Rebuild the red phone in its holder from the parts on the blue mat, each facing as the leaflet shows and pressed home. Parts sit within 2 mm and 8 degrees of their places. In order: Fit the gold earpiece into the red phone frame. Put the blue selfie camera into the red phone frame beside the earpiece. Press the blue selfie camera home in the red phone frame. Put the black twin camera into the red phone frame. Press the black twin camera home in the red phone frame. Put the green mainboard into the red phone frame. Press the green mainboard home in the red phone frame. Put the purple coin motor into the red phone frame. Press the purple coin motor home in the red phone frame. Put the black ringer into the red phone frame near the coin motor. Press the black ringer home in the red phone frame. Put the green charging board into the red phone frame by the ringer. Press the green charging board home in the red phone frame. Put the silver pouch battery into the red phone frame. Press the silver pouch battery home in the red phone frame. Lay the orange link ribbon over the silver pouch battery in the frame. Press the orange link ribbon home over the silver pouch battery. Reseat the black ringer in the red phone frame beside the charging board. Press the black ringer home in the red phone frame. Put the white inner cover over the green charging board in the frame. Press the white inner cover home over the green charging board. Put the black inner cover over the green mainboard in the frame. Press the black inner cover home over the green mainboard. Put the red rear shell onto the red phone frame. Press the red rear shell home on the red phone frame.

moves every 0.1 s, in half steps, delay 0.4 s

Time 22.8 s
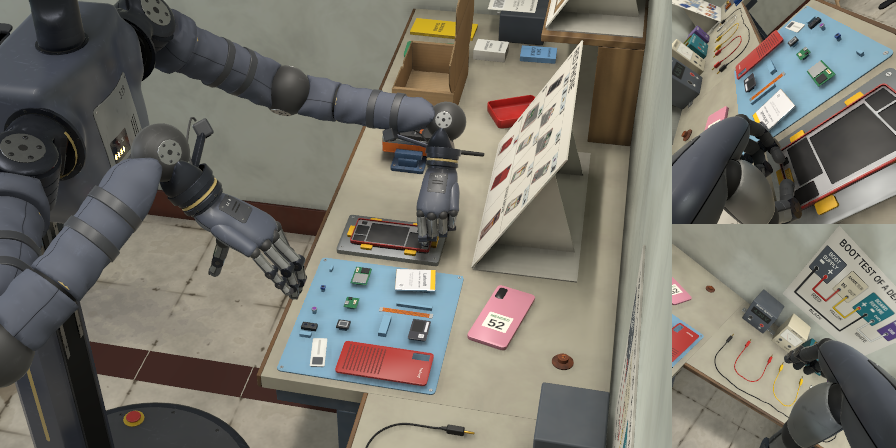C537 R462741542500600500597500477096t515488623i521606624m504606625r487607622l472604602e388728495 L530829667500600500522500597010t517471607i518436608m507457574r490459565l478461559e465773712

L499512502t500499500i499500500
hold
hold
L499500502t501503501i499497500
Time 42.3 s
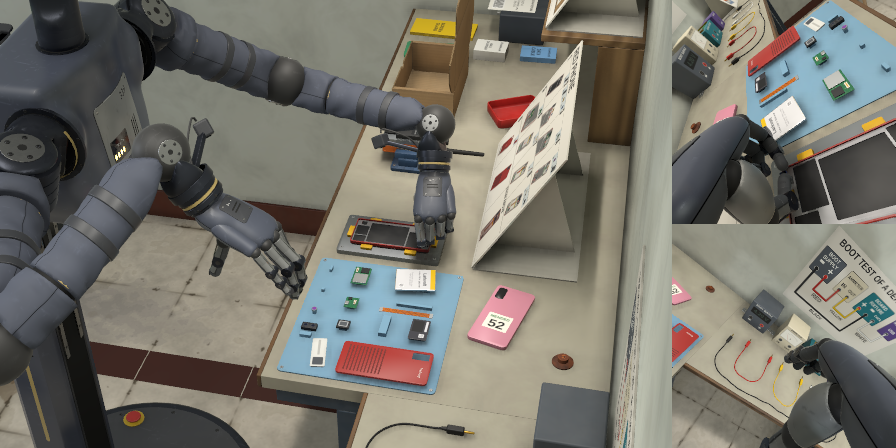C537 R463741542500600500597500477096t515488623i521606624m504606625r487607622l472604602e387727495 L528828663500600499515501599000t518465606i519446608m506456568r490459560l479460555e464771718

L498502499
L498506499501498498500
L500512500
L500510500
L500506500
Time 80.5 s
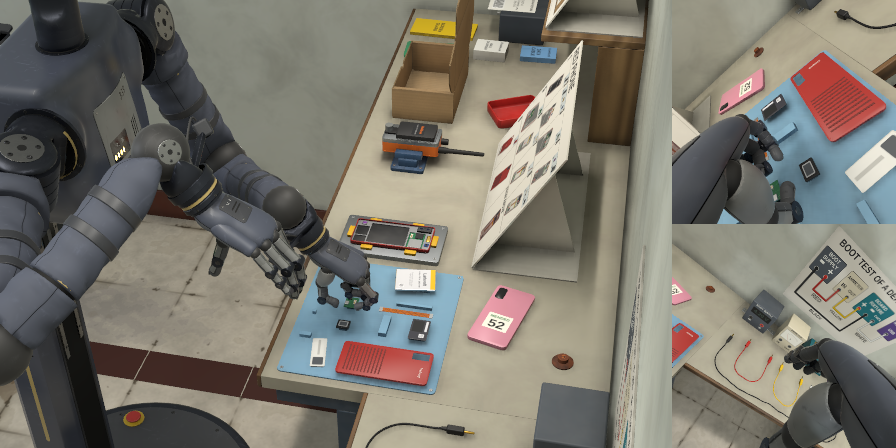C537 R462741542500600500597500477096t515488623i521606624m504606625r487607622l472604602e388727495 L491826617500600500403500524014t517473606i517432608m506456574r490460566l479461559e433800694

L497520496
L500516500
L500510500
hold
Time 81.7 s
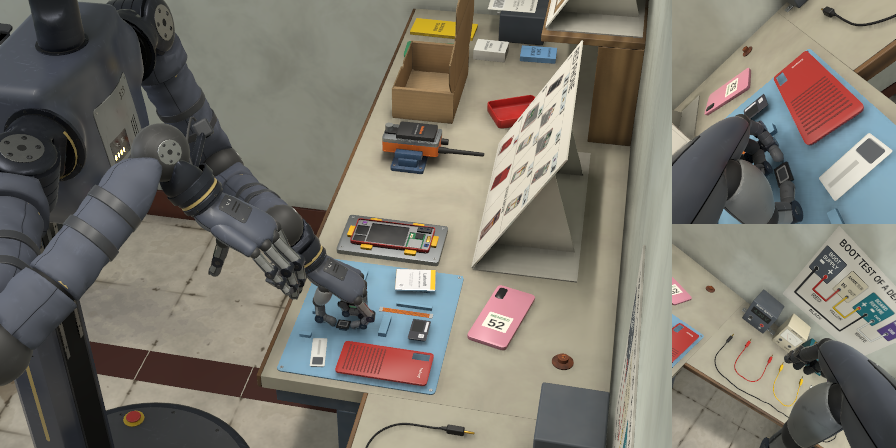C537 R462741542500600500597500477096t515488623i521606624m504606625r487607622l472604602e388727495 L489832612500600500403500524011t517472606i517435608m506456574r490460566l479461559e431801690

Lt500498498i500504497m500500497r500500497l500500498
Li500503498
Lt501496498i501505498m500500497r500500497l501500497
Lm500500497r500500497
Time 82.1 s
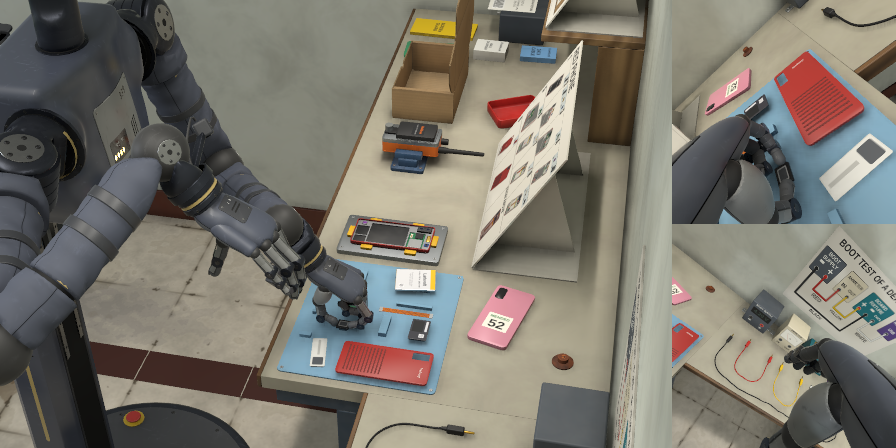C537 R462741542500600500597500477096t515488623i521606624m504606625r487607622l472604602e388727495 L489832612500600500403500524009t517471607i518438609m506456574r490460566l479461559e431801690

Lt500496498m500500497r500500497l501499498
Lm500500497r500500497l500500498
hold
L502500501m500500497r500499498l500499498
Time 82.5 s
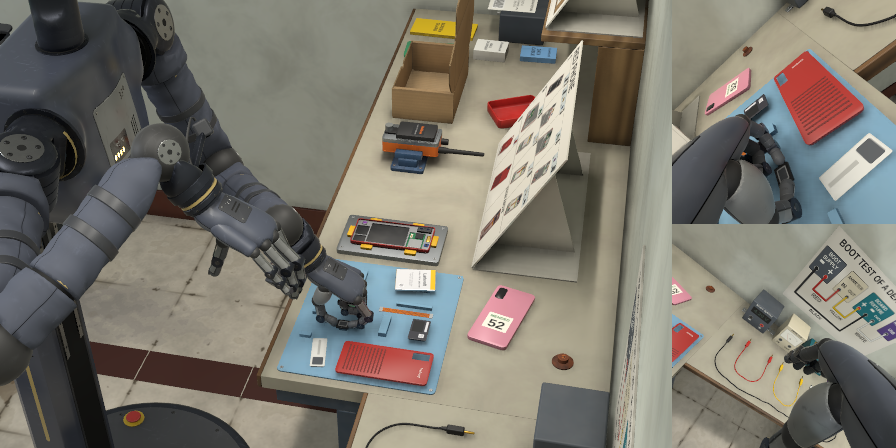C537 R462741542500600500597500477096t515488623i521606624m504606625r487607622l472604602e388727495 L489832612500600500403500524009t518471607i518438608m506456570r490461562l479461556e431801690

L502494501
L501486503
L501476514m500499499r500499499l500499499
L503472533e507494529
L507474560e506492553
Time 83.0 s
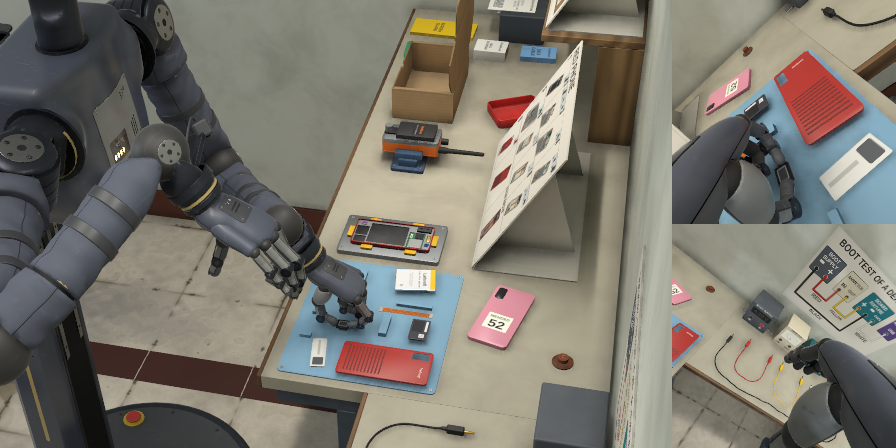C537 R462741542500600500597500477096t515488623i521606624m504606625r487607622l472604602e388727495 L489832612500600500403500524009t518470607i518437608m506456566r490460559l479460553e432801690

L512478584r499499499e498490572
L513484600e490486587
L512490609500502500500e485478596
L513496611e483472600
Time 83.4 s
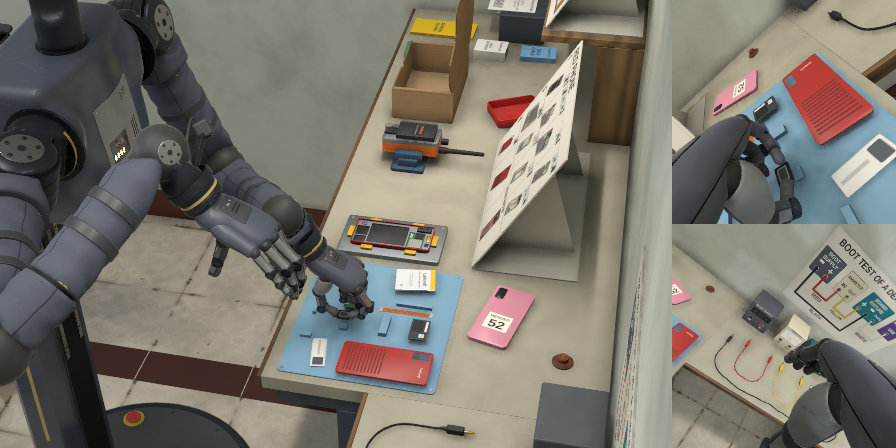C537 R462741542500600500597500477096t515488623i521606624m504606625r487607622l472604602e387727495 L490827617500600500403500524009t518470607i518437608m506455564r490459558l478458552e433800696

L513500611e480464598
L514504610
L513506607
L513510591
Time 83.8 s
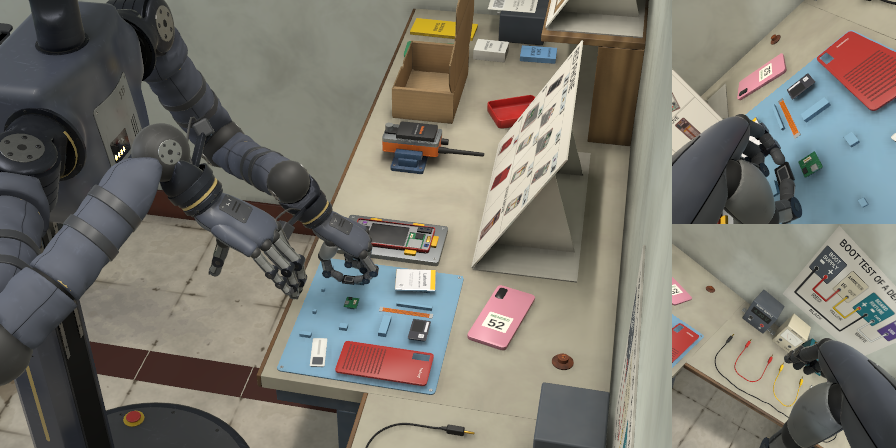C537 R463741542500600500597500477096t515488623i521606624m504606625r487607622l472604602e387727495 L493824639500600500403500525009t518470607i518437608m506455564r490458557l478458552e430795716

L510512571
L505516546
L502514526
L502508510
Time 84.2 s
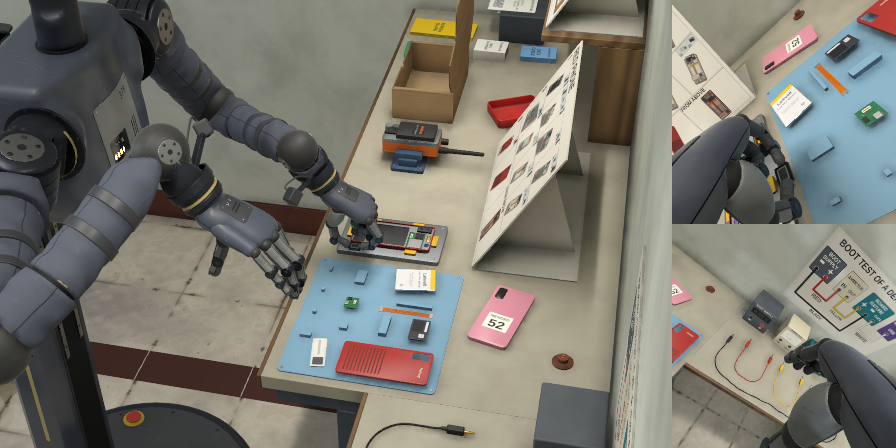C537 R462741542500600500597500477096t515488623i521606624m504606625r487607622l472604602e387727495 L496825664500600500403500525009t518470607i518437608m506455564r490458557l478458552e424786735

L501504503
hold
hold
L498506499500502500500
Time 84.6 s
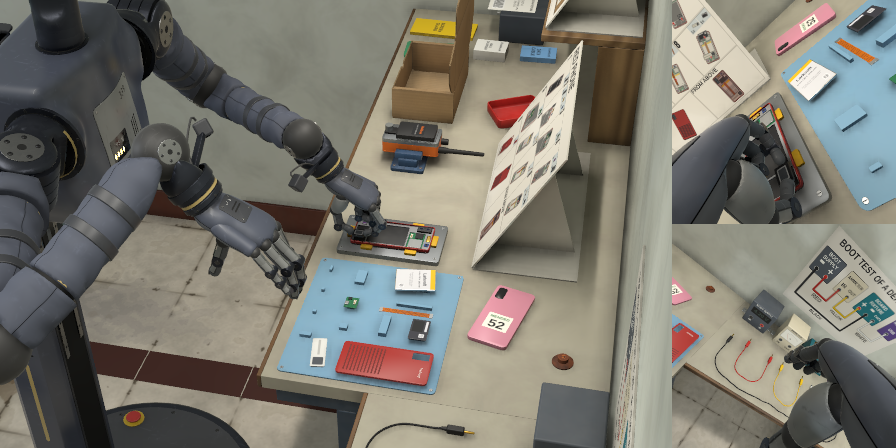C537 R462741542500600500597500477096t515488623i521606624m504606625r487607622l472604602e387727495 L497828671500600500403500525009t518470607i518437608m506455564r490458557l478458552e422783740

L498510499
L500510500
L500506500
hold
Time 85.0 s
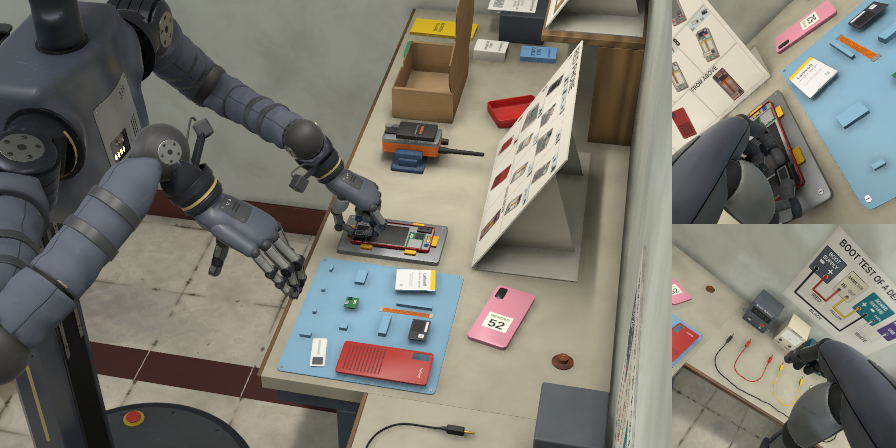C537 R462741542500600500597500477096t515488623i521606624m504606625r487607622l472604602e387727495 L497829671500600500403500526009t518470607i518437608m506455564r490458557l478458552e422783740

hold
hold
hold
hold
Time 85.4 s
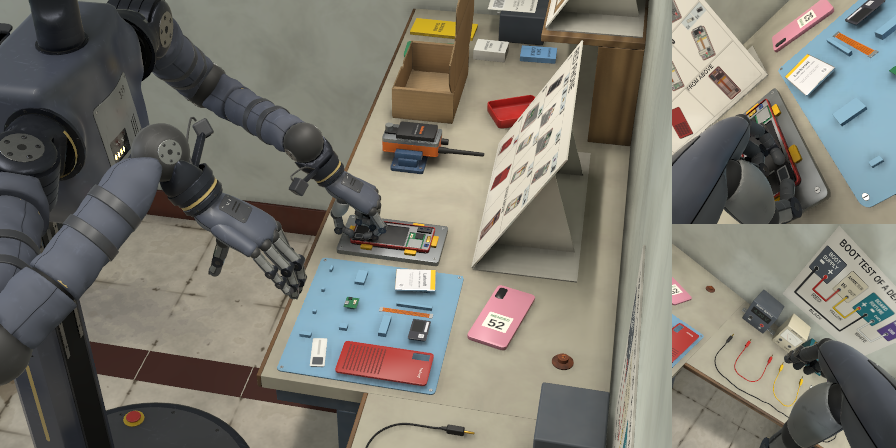C537 R462741542500600500597500477096t515488623i521606624m504606625r487607622l472604602e387727495 L497830671500600500403500526009t518470607i518437608m506455564r490458557l478458552e422783740

hold
hold
L503500499
L503500499502498501500
L500500500
L500500500500500500500
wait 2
L499500502
hold
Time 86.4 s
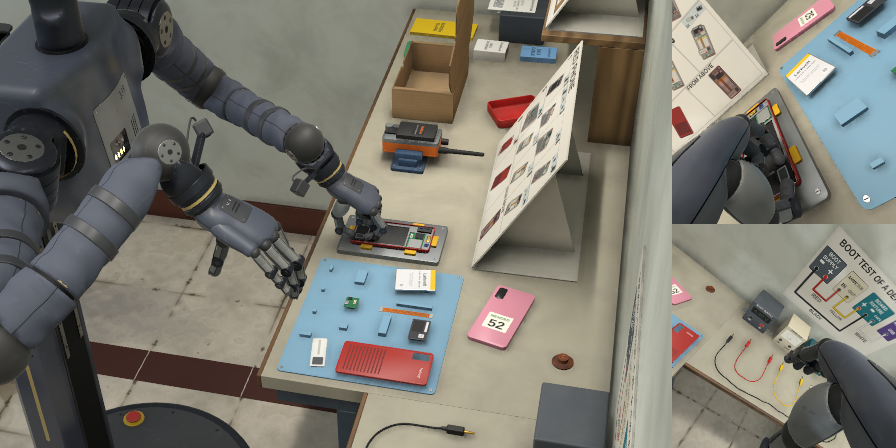C537 R462741542500600500597500477096t515488623i521606624m504606625r487607622l472604602e387727495 L497830670500600500403500526009t518470607i518437608m506455564r490458557l478458552e422783739

hold
hold
L498500499
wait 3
L500500500498500499500t500498499i500502500
Lt499500500i500501500
Lt500502500i500499500
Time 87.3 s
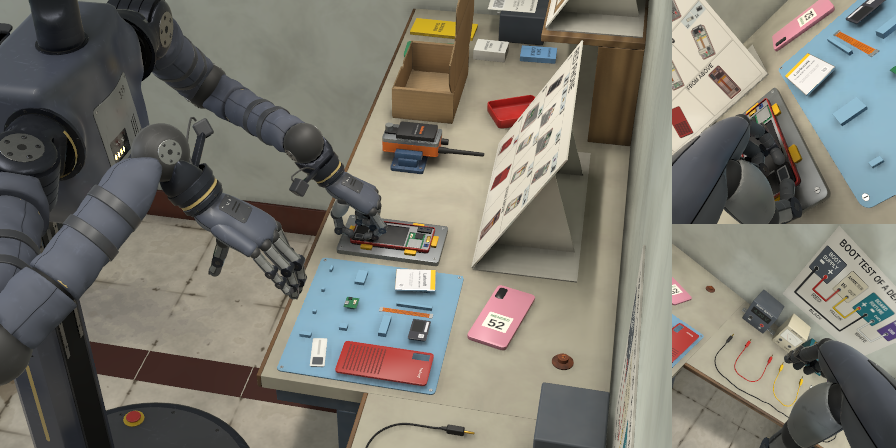C537 R462741542500600500597500477096t515488623i521606624m504606625r487607622l472604602e387727495 L497830671500600500403500526009t518470607i518437608m506455564r490458557l478458552e422783739

Lt500504500i500497499
Lt500502500i500496500m500500501r500500501l500500501
Li500497500m500501504r500500503
L499494502m500501504l500501502
L499488502r500500502
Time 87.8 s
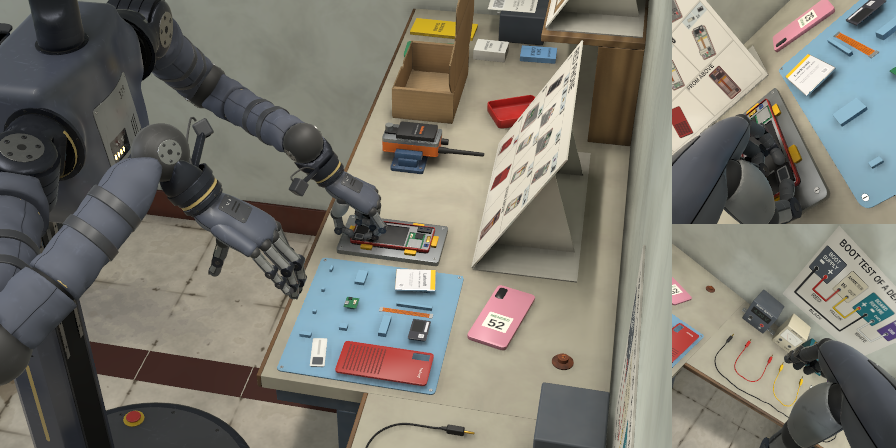C537 R462741542500600500597500477096t515488623i521606624m504606625r487607622l472604602e387727495 L497830671500600500403500526010t517471607i518437608m506455564r490458557l478458552e421783739

L500486500m500500503r500500502l500500502
Lm500500504r500500502l500500502
Lm500500504r500500502l501502504
Lm500500503r500500502
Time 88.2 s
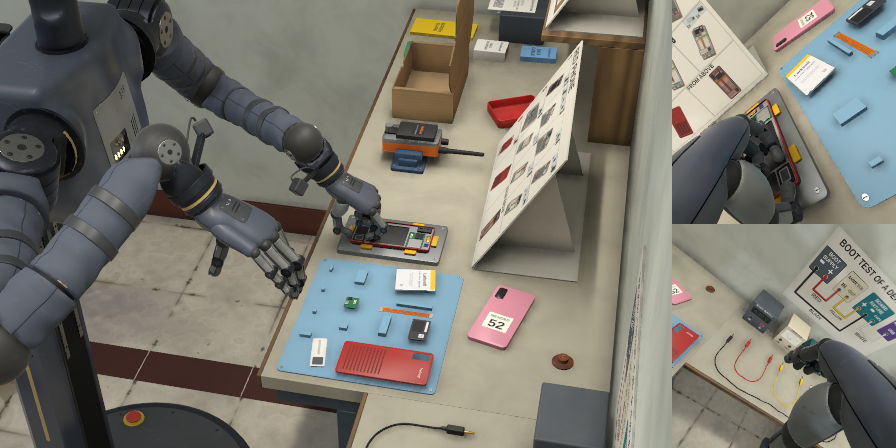C537 R462741542500600500597500477096t515488623i521606624m504606625r487607622l472604602e387727495 L497829671500600500403500526013t517473607i518433608m506456568r490459560l478459554e422783740

Lm500500502r500500502l501501503
L491504504r500500502
L476512512
L473516513502498501500r500501501
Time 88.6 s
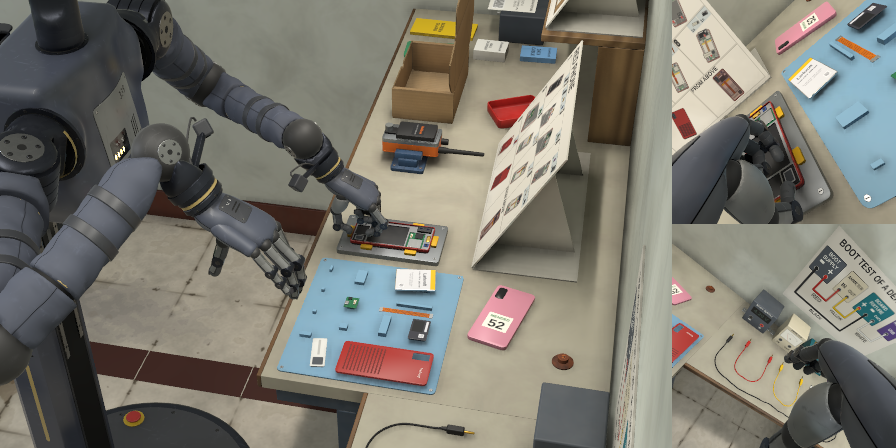C537 R462741542500600500597500477096t515488623i521606624m504606625r487607622l472604602e387727495 L497828671500600500403500526013t517473607i518433608m506456573r490459563l478460557e422783740

L485512508r500501501
L496510503
L500512500i499500500
L500512500
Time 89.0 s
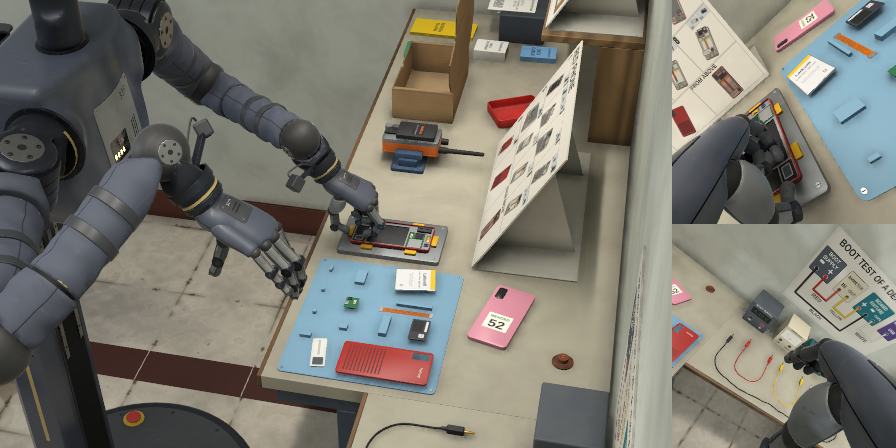C537 R463742542500600500597500477096t515488623i521606624m504606625r487607622l472604602e387727495 L494829672500600500403500525013t517473607i518433608m506457574r490459565l479461559e419782742

hold
hold
Li499499502
Li499499503
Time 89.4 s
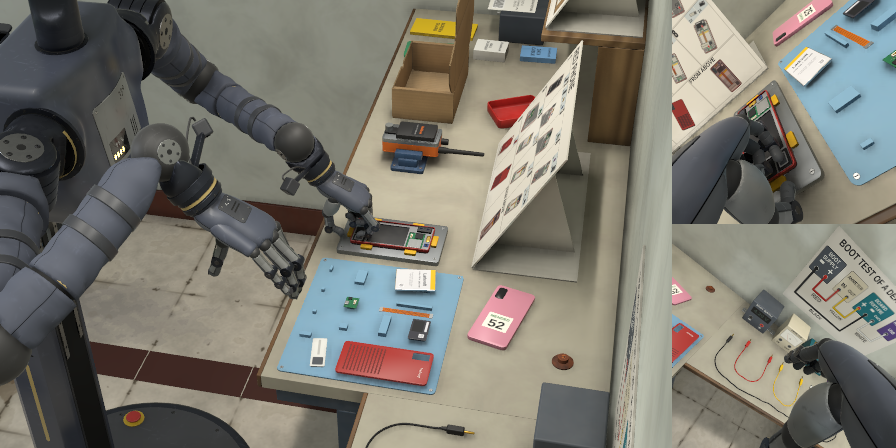C537 R462741542500600500597500477096t515488623i521606624m504606625r487607622l472604602e387727495 L493831673501600500403501525012t517473607i518435606m506457574r490460566l479461559e418782742

L497502501t500501500i499497503
L497492501i499496503
L499480493
L502472479
L503472456i500500499
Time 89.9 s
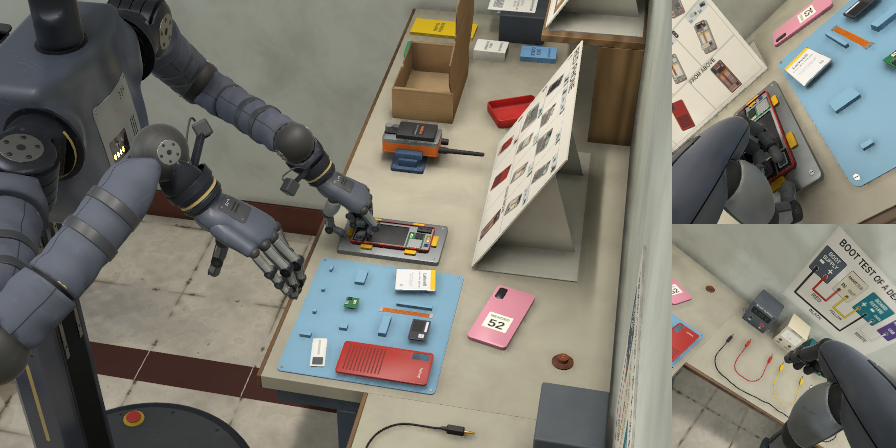C537 R462741542500600500597500477096t515488623i521606624m504606625r487607622l472604602e387727495 L493830673501600500403501525013t517473607i517434607m506457574r490460566l479461559e418782742

L502476433i500501499
L501482417e537540434
L502490411
L505496410
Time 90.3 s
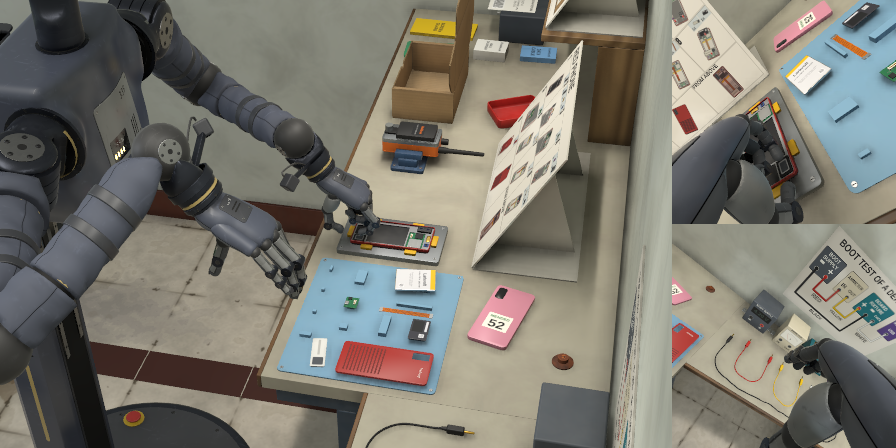C537 R462741542500600500597500477096t515488623i521606624m504606625r487607622l472604602e387727495 L493826668500600500403500525015t517474607i517431609m506456574r490460566l479461559e421784739

L503500409
L502504415
L502506428
L501510446
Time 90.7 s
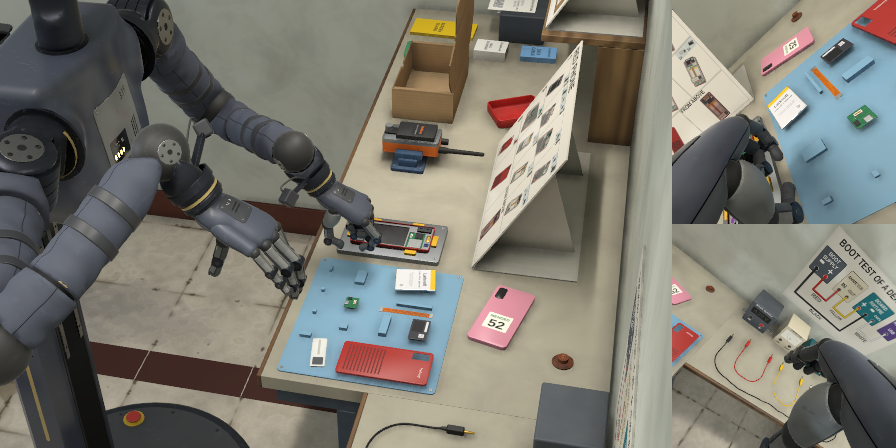C537 R463741542500600500597500477096t515488623i521606624m504606625r487607622l472604602e388727495 L494823647500600501403500525015t517474607i517432608m506456574r490460566l479461559e428793723

L501514464
L499514481
hold
hold
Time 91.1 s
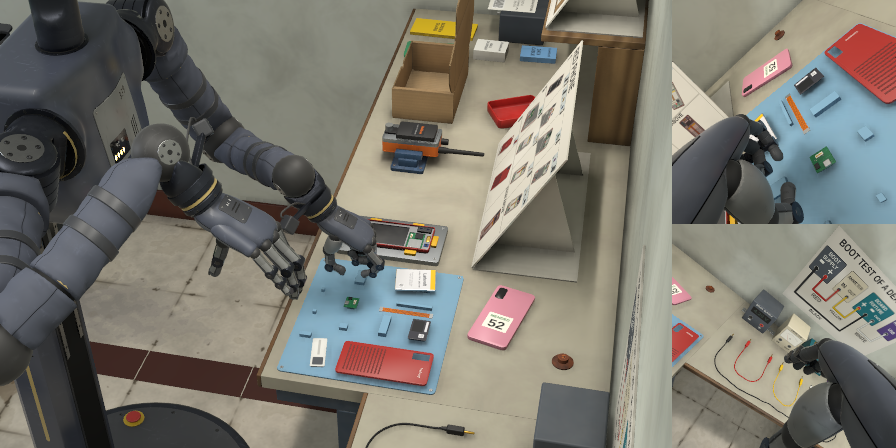C537 R462741542500600500597500477096t515488623i521606624m504606625r487607622l472604602e388727495 L494824634500600501403500525015t517474607i517432608m506456574r490460566l479461559e432797708

hold
L497506485
L493514471
L493520471
L497520485498500499500
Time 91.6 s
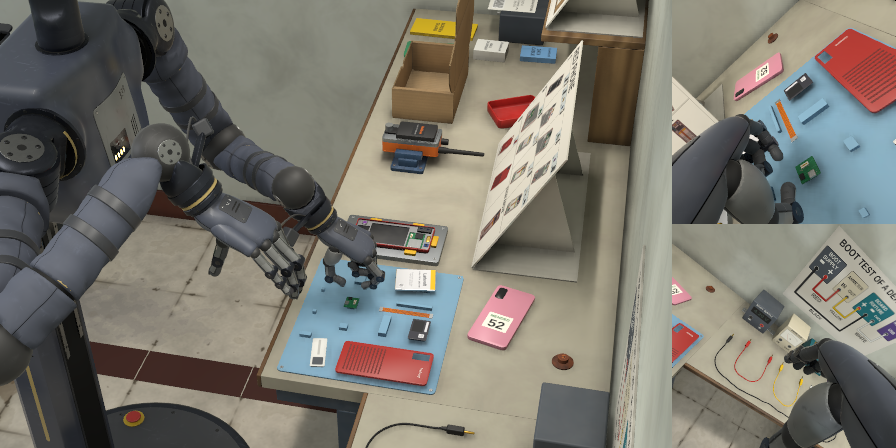C537 R462741542500600500597500477096t515488623i521606624m504606625r487607622l472604602e387727495 L494826631500600500403500525015t517474607i517432608m506456574r490460566l479461559e432798706

L498520495
L498516499
L499510502
hold
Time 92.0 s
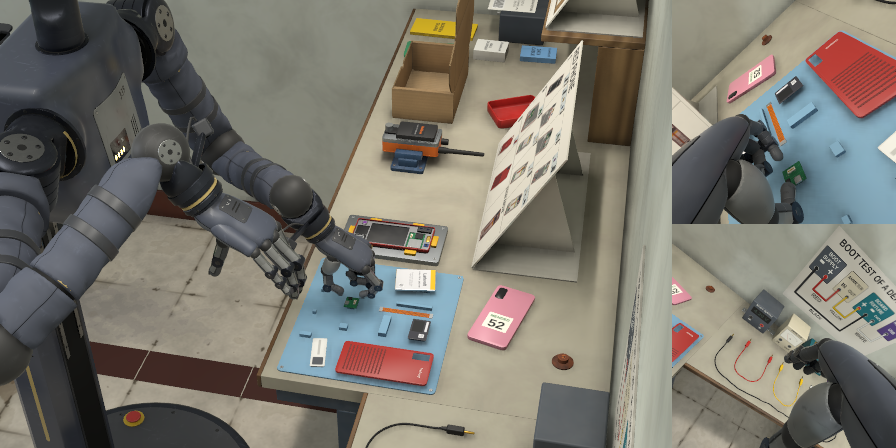C537 R462742542500600500597500477096t515488623i521606624m504606625r487607622l472604602e387727495 L493829626500600500403500525015t517474607i517432608m506456574r490460566l479461559e431799702

L500500500
hold
Lt500496500i501505500
Lt500495500
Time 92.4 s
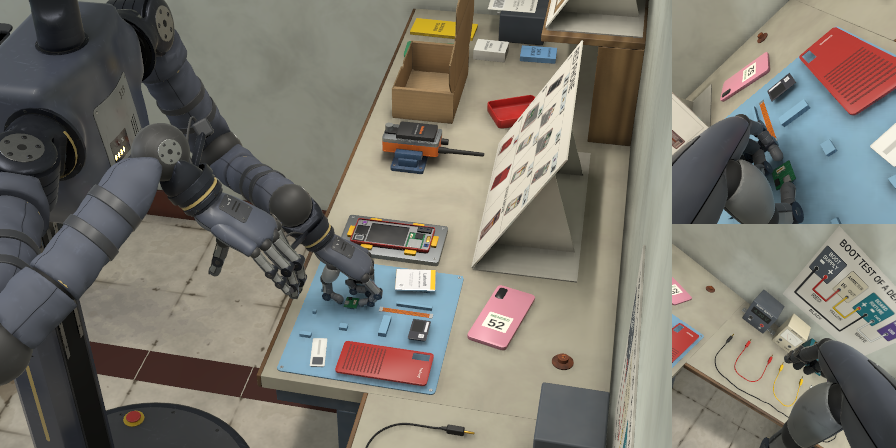C537 R462741542500600500597500477096t515488623i521606624m504606625r487607622l472604602e387727495 L493832626500600500403500525015t517474607i517432608m506456574r490460566l479461560e430799702

Li501506500
Li500506499
Lt500501499i500502499
Lt500498497i501504497m500500498r500500498l500500498
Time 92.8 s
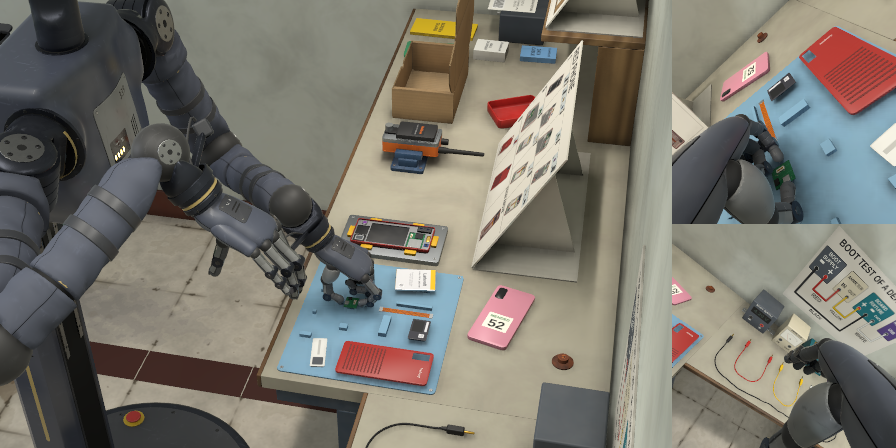C537 R462741542500600500597500477096t515488623i521606624m504606625r487607622l472604602e387727495 L493832626500600500403500525009t517470607i518436608m506456574r490460566l479461559e430799702

Lm500500497r500500497l501500497
Lt501495498i501505498m500500497r500500497
Lt500497499m500500497r500500497l501499497
Lm500500497r500500497
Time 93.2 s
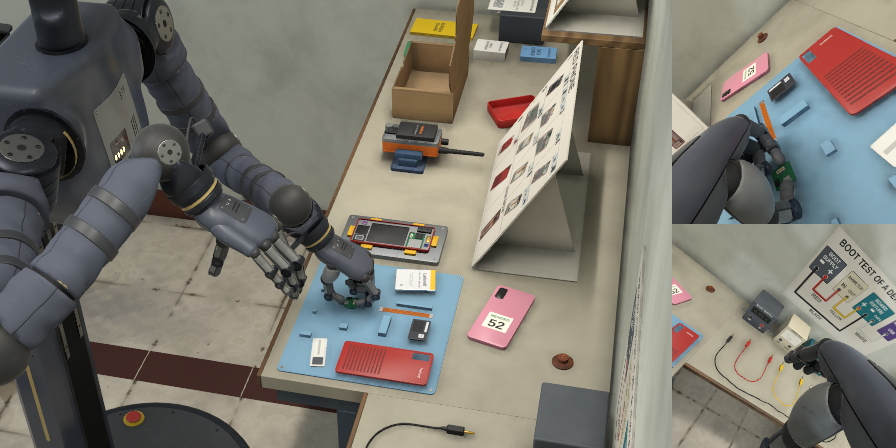C537 R462741542500600500597500477096t515488623i521606624m504606625r487607622l472604602e387727495 L493832626500600500403500525010t517472607i518437608m506457573r490460565l479461559e430799702

Lm500500497l500500498
Lm500500497r500499497l500500498
L500494500
L501486503m500499497l500499498e510496503
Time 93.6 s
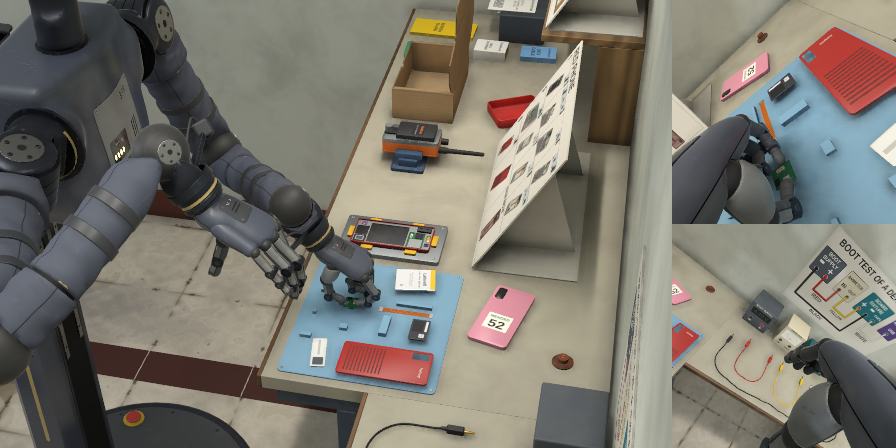C537 R462741542500600500597500477096t515488623i521606624m504606625r487607622l472604602e387727495 L493832626500600500403500525009t518471607i518437608m506456569r490460561l479460555e430799702

L502476513e511494513
L502472526r500499499e507492522
L505474550e501488541
L507478572500502500500
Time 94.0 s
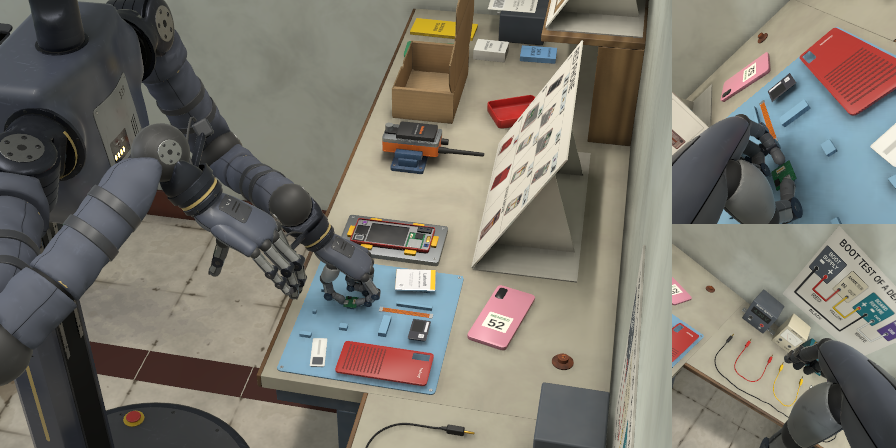C537 R462741542500600500597500477096t515488623i521606624m504606625r487607622l472604602e387727495 L493831626500600500403500525009t518471607i518437608m506456566r490459558l478460553e431799702

L509484586
L511490594
L511496599
L510498596500502500500
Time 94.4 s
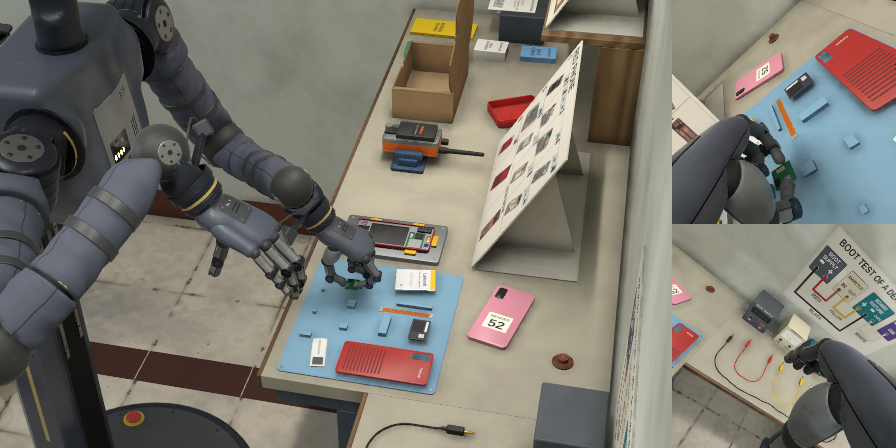C537 R462742542500600500597500477096t515488623i521606624m504606625r487607622l472604602e387727495 L494825636500600500403500525010t518471607i518437608m506455564r490458558l478459552e431797711

L510502596
L509506593500502500500
L510510580
L508514561502502501500
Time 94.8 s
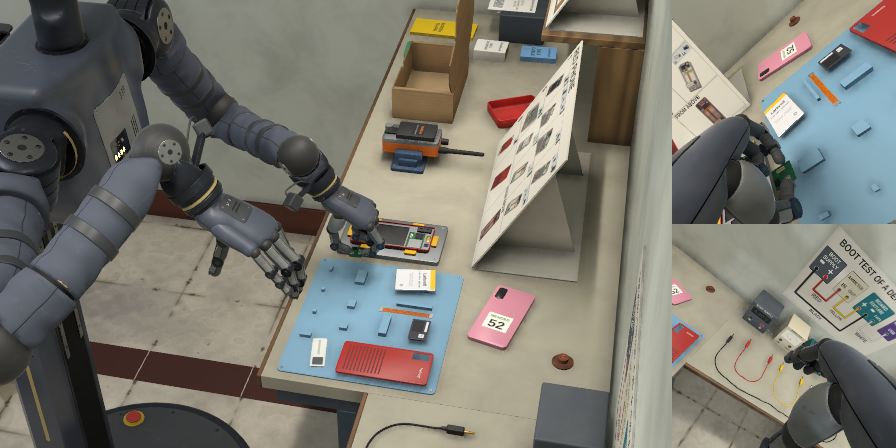C537 R462741542500600500597500477096t515488623i521606624m504606625r487607622l472604602e387727495 L497824659500600500404500527010t518471607i518437608m506455564r490458557l478459552e427789729

L504514539
L502514522e495482518
L500508509500500500500e500490509
hold
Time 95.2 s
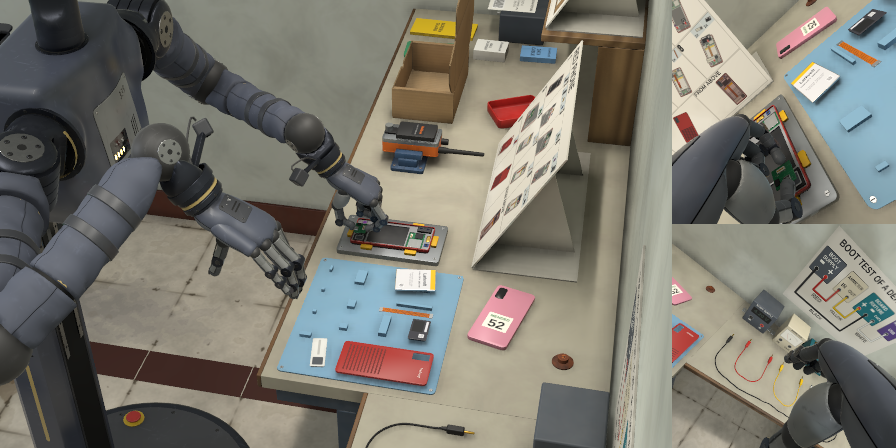C537 R462741542500600500597500477096t515488623i521606624m504606625r487607622l472604602e387727495 L498826674500600500404500528010t518471607i518437608m506455564r490458557l478459552e422780743

L500500500
hold
L500502500
L500506500495500502500
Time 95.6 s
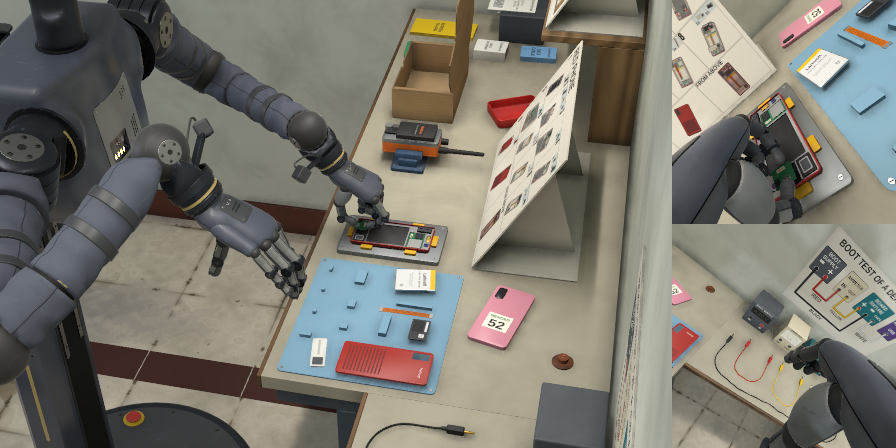C537 R462741542500600500597500477096t515488623i521606624m504606625r487607622l472604602e387727495 L499828677500600500404500528010t518471607i518437608m506455564r490458557l478459552e422778745

L500512500491500504500
L502510501494500503500
L502506501
L500502500
hold
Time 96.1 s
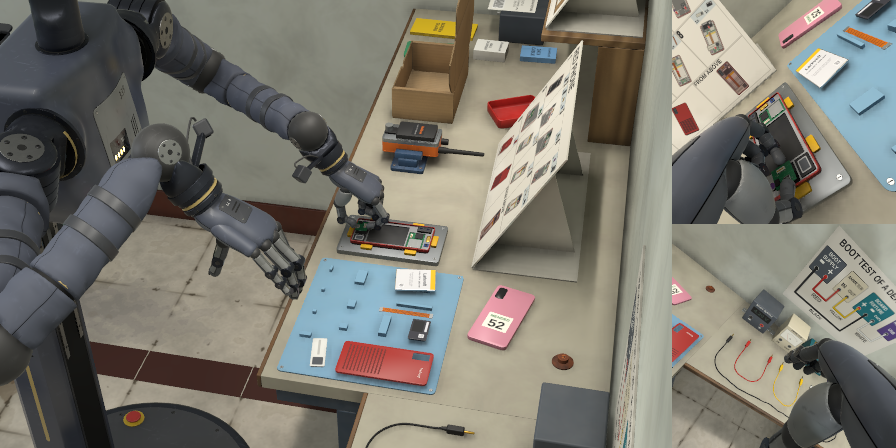C537 R462741542500600500597500477096t515488623i521606624m504606625r487607622l472604602e387727495 L498829677498600497404499528010t518471607i518437608m506455564r490458557l478459552e422778745

hold
hold
hold
hold
Lt499498499i500503499
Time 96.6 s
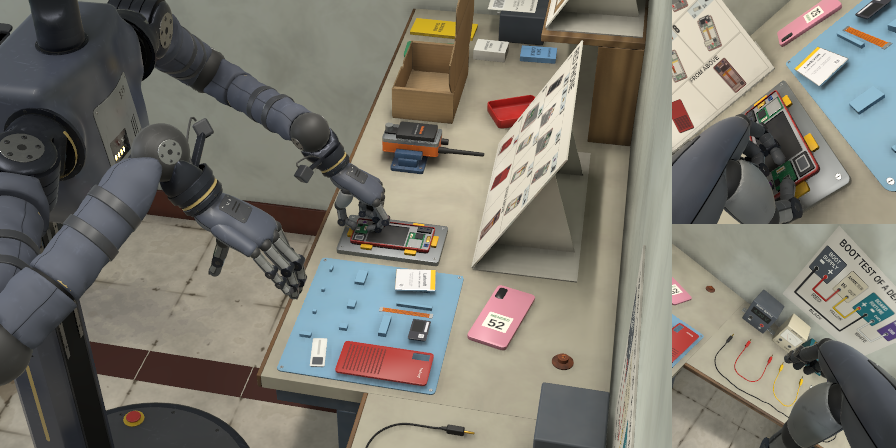C537 R462741542500600500597500477096t515488623i521606624m504606625r487607622l472604602e387727495 L499830677498600496404499528010t518471607i518437608m506455564r490458557l478459552e421778745

Lt500500499i500501500
Lt500502500i500498500
Lt500503500i500497499
Li500496500m500500501
Lt500501500i500498500m500501504r500500502l500500502
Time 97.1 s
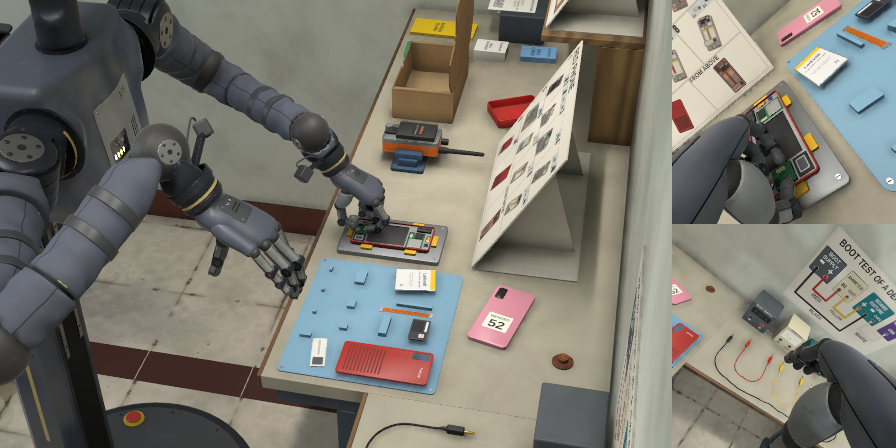C537 R462741542500600500597500477096t515488623i521606624m504606625r487607622l472604602e387727495 L499830677498600496404499528010t518471607i518437609m506455564r490458557l478459552e421778745

L498494499
L498488499m500500503r500500503l500500502
L500486500t500499500m500500504r500500503l500500502
Lm500500505r500500503
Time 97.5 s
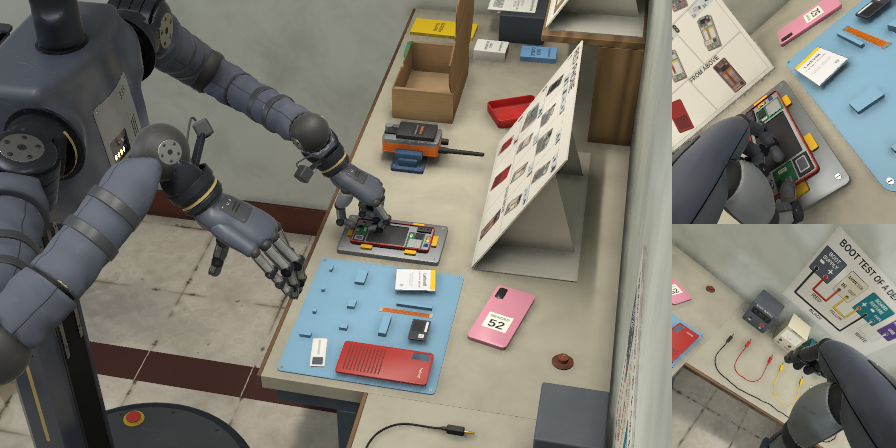C537 R462741542500600500597500477096t515488623i521606624m504606625r487607622l472604602e387727495 L499830677498600496404499528014t518474607i518433608m506456566r490458558l478459553e421778745

Ll500500502
Lm500500502r500500502
Lt499500500m500500501r500500502l500500502
Lt499495500i500506500m500500501r500502503l501502503
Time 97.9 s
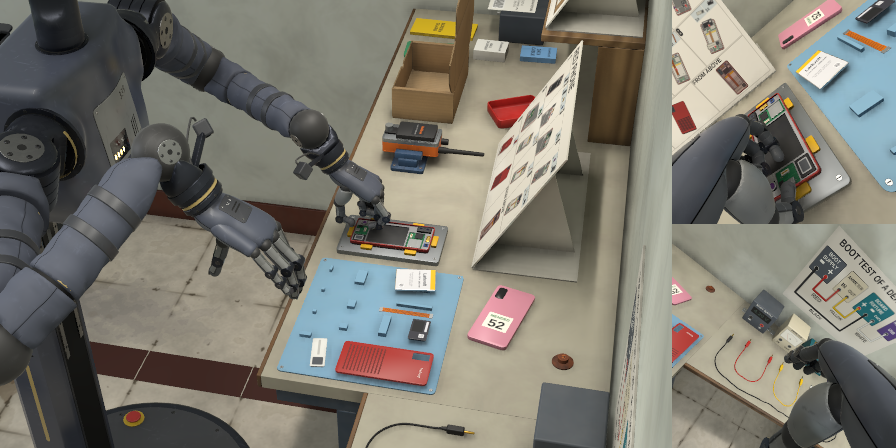C537 R462741542500600500597500477096t515488623i521606624m504606625r487607622l472604602e387727495 L498828676498600496404499528013t518473607i518433608m506456571r490458562l478459555e422777746

L501500503503498499500t500495500
Li500506500
L500502500503498499500i501506500
L499502502504498497500t500499500i501506500
L501502503504498497500t500498500i501506500
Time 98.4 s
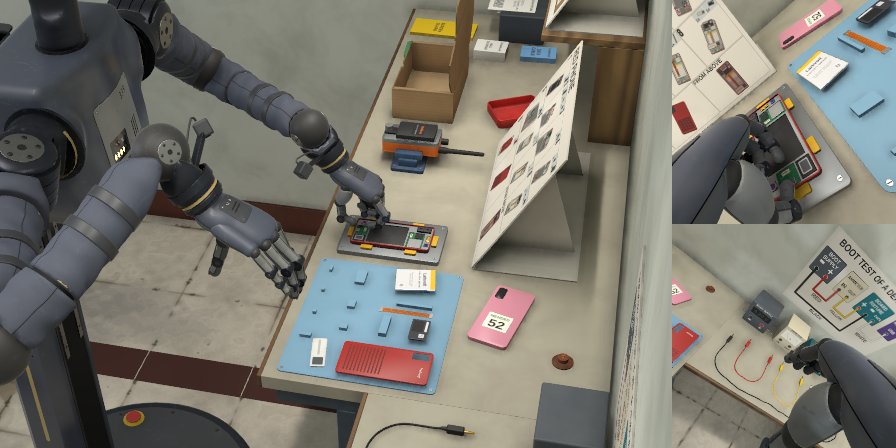C537 R462741542500600500597500477096t515488623i521606624m504606625r487607622l472604602e387727495 L499828677498600496404499528007t517469607i518438608m506456574r490460566l479461559e422777745

L501504503503498499500t500497500i501506499
L501504503503498499500t500496500
L502504501t500496499
L500506500500498500500t500496500
